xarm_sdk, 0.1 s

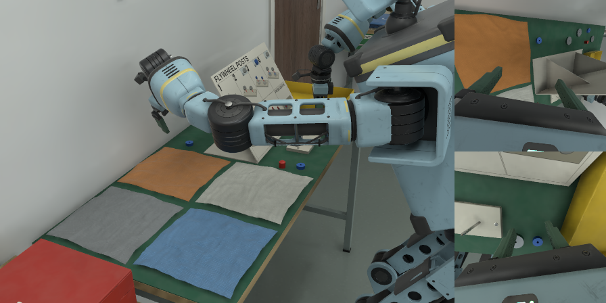R 415 -362 40, 0 0 -100, 37 -93 0, 60. L 678 128 186, 11 -52 -85, -29 -83 47, 110. Base. Camera -61 1188 721, 43 -78 -46, -88 -46 -4
right.set_servo_cartesian([415.4, -361.7, 40.2, 179.8, 0.0, 21.5])
right.set_gripper_position(464)
left.set_servo_cartesian([678.0, 128.1, 185.9, 151.0, -13.9, -11.5])
left.set_gripper_position(850)
base.move(0.0, 0.0, 0.0)

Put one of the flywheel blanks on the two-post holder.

right.set_servo_cartesian([407.6, -357.4, 40.1, 179.8, 0.0, 29.0])
left.set_servo_cartesian([677.8, 128.2, 186.0, 151.0, -13.9, -11.5])
